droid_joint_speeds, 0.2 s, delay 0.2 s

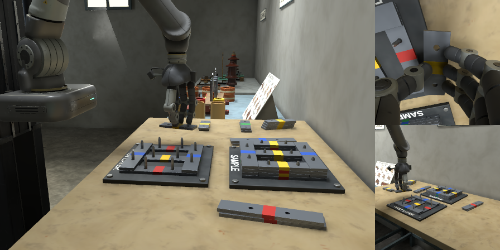R joints 20 17 31 127 -25 45 -64, 467 62 99, 1 1 -100, 29 96 1, 15, tips 0 -20 176, 30 18 178, 0 18 179, -30 19 178. Torso joints 772. Base. Camera 633 -977 334, -13 96 -24, 99 13 -1

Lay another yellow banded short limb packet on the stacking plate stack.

[0.23, -0.02, 0.01, 0.08, 0.01, -0.06, -0.61, 1.00, 0.000, 0.000, 0.000, 0.000, 0.000, 0.000, 0.000, 0.000, 0.000, 0.000, 0.000, 0.000, 0.000, 0.000, 0.000, 0.00]
